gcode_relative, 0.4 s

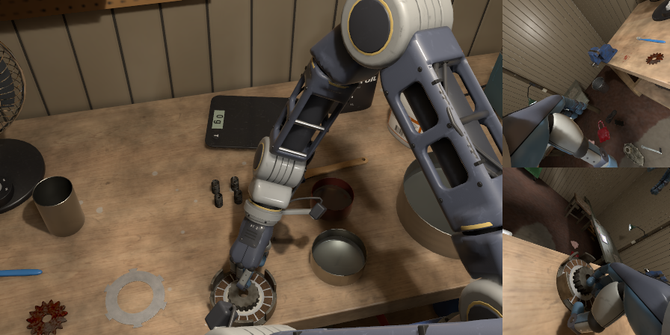R 449 -416 22, 1 3 -100, 67 74 3, 21, tips 13 16 90, 14 63 91, 5 36 62, -9 34 55. L 630 -101 274, 0 0 -100, -100 0 0, 81, tips 13 10 103, 18 -89 104, 3 -89 105, -11 -90 102. Camera 557 51 857, -14 -64 -75, -98 21 0

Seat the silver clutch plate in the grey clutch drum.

T1 G91 G1 X5.4 Y0.5 Z26.0 A-0.1 B-0.4 C-0.5 S20.0
T1 M100 (index) 0.3 -1.6 0.4
